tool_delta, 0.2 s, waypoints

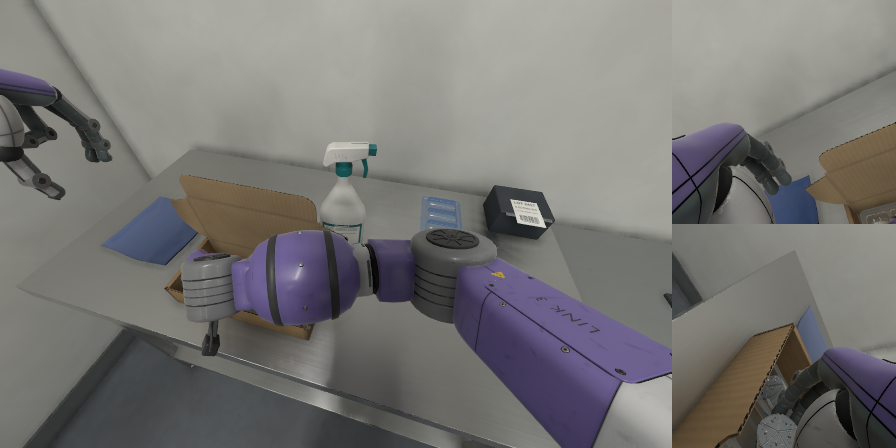R -222 450 271, 16 85 51, -96 0 29, 33, tips 15 22 125, 24 70 125, 6 69 125, -10 43 55. L -320 177 259, 0 100 0, 0 0 -100, 59, tips 15 -9 124, 23 -83 125, 6 -84 125, -10 -40 66. Base. Head 0 47. Camera 497, 0 73 68, 100 0 0

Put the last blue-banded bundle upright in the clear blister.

R499499498500500500503t500499500i500501500m500502500r500499501 Lt500499500i500500500m500500500r500500500
